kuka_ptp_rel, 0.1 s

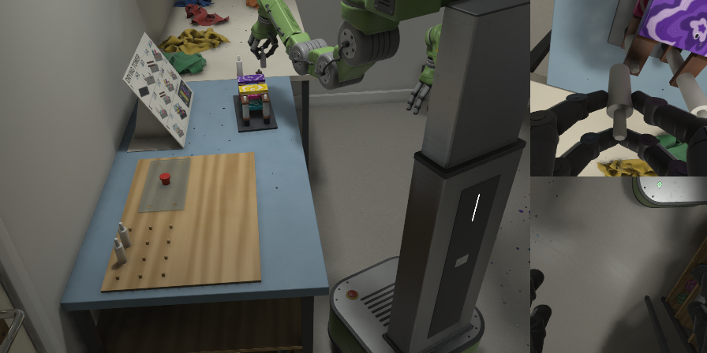R joints 24 -33 51 100 105 164 -9, 338 -311 22, 0 0 -100, 0 100 0, 126, tips 18 -74 147, 18 74 147, -18 74 147, -18 -74 147. L joints -4 45 24 49 142 115 52, 759 150 185, 41 -3 -91, 7 100 0, 16, tips 19 17 146, 18 -16 146, -18 -5 143, -18 7 143. Torso joints 685. Base. Camera -830 936 887, 73 -35 -58, -47 -88 -5

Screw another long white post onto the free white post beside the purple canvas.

L: PTP_REL {A1 0.19, A2 0.17, A3 -0.21, A4 -0.14, A5 0.22, A6 -0.27, A7 -0.03}
L: GRIP(1.7)
